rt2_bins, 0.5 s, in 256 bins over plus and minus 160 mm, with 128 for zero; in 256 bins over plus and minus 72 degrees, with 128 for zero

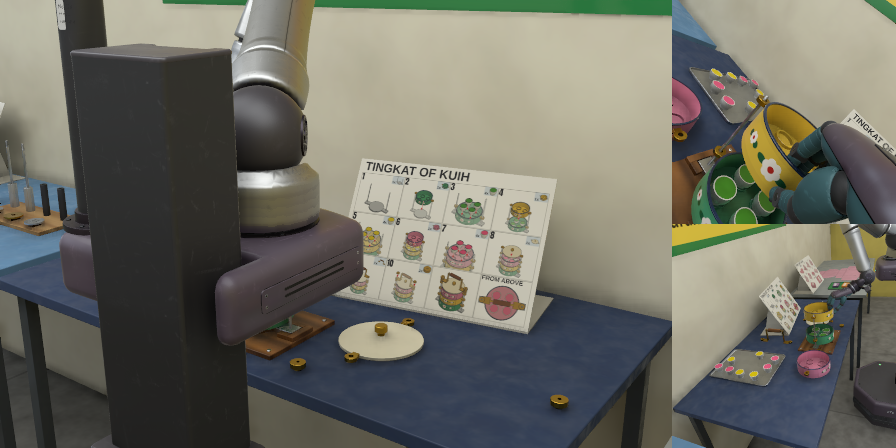R 345 338 182, 34 15 -93, 81 45 37, 0, tips 15 40 124, 20 56 125, 4 53 125, -12 54 122, -28 63 109. Base. Camera -652 -641 659, 77 57 -30, 59 -80 -1

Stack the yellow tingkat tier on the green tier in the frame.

0 128 128 76 129 129 128 255 127 127 129 128 127 128 128 128 128 128 128 128 128 128 128 128 128 128
